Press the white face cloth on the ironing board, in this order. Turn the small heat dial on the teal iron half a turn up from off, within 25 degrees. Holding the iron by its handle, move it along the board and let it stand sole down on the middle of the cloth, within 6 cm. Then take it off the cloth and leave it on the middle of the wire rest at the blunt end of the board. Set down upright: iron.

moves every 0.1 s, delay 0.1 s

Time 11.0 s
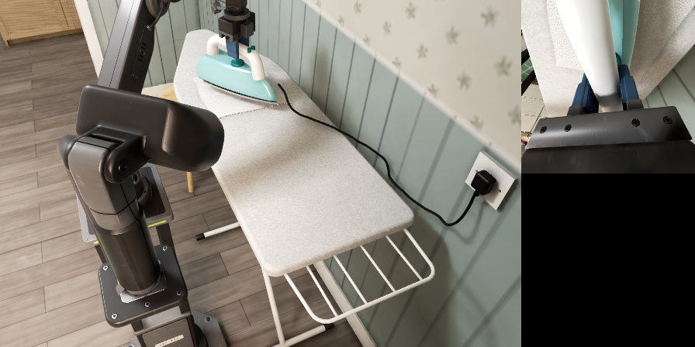C544 R484648530500600499565501576029

R500507508
R500505503
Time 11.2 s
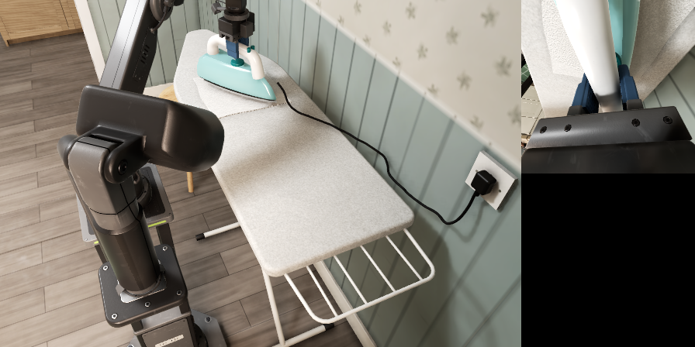C544 R484650533500600500565501576029

R500502500
R500499500
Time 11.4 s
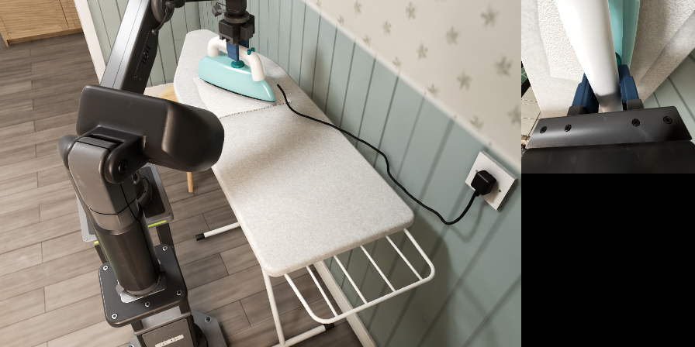C544 R484652534500600500565500576029

hold
R500502500500500500517
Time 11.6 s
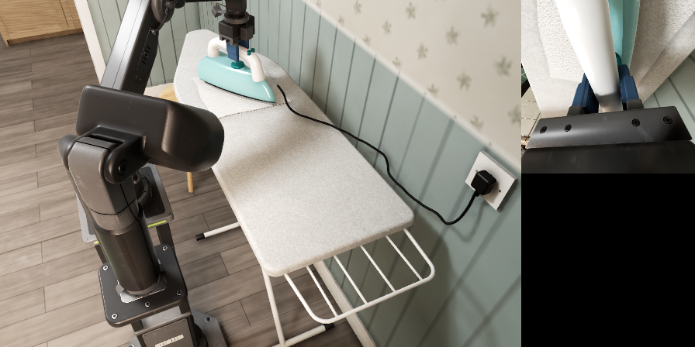C544 R484652534500600500565500576029

hold
hold
hold
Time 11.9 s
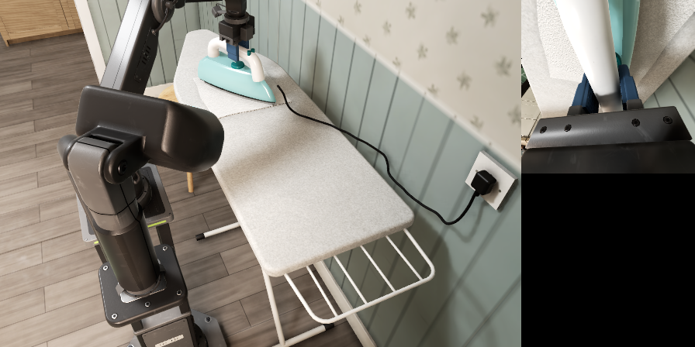C544 R484653534500600500565500576029

R500502499
hold
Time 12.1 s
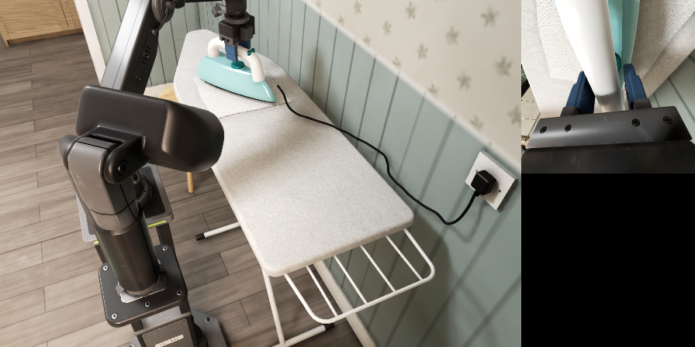C544 R484653534500600500565500576045

hold
hold
